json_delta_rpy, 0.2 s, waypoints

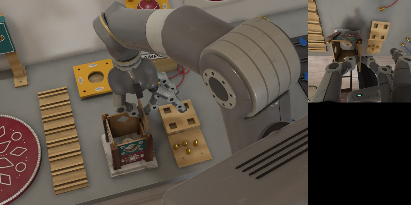R 468 49 1014, -13 -11 -99, -20 -97 13, 0, tips 0 -10 175, 30 95 176, 0 10 177, -30 95 177. Base. Camera -81 334 1931, 50 -29 -82, -49 -87 1

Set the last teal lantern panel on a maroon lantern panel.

{"arm": {"position": {"x": -2.6, "y": 0.1, "z": -10.1}, "rotation": {"roll": 0.0, "pitch": -2.0, "yaw": 0.0}, "thumb": {"thumb_x": 0.0, "thumb_y": 19.6, "thumb_z": -10.1}, "index": {"index_x": 0.0, "index_y": -0.4, "index_z": 0.2}, "middle": {"middle_x": 0.0, "middle_y": -29.6, "middle_z": -16.2}, "ring": {"ring_x": 0.0, "ring_y": -0.4, "ring_z": 0.2}}, "base": {"forward": 0.1, "left": 0.0, "turn_left": 0.0}}
